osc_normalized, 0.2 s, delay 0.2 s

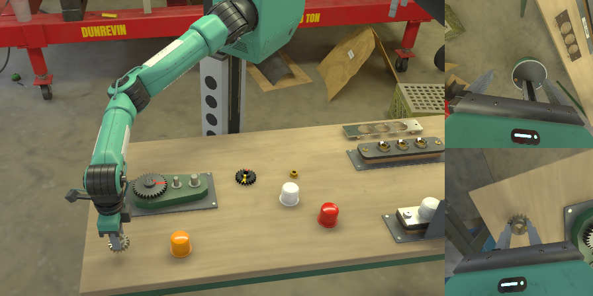R 230 -927 65, 0 -1 -100, -62 78 0, 34. L 463 254 338, 0 0 -100, 0 -100 0, 110. Base. Camera 871 -1332 966, -46 61 -65, 80 60 0

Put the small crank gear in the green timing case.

[0.012, 0.251, 0.121, -0.002, -0.003, 0.383, 1.00, 0.000, 0.002, 0.000, 0.000, 0.000, 0.000, -1.00, 0.000, 0.000, 0.000]
